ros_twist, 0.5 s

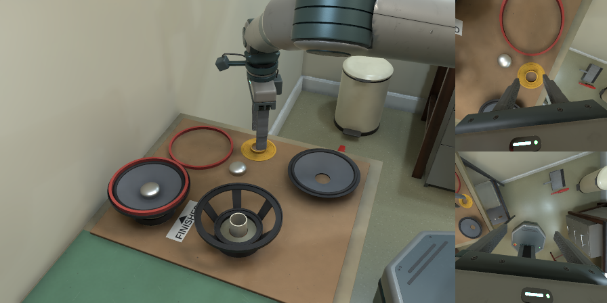R 521 31 351, 0 0 -100, 0 -100 0, 128. L 540 464 55, 0 0 -100, 80 -60 0, 63. Base. Camera -43 1068 729, 57 -49 -65, -67 -74 -2

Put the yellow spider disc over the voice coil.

right_twist: {linear: {x: 0.000, y: 0.000, z: 0.000}, angular: {x: 0.00, y: 0.00, z: 0.00}}
right_gripper: {position: 0.128}
left_twist: {linear: {x: 0.001, y: 0.000, z: -0.047}, angular: {x: 0.00, y: 0.00, z: 0.00}}
left_gripper: {position: 0.063}
cmd_vel: {linear: {x: 0.000, y: 0.000}, angular: {z: 0.000}}
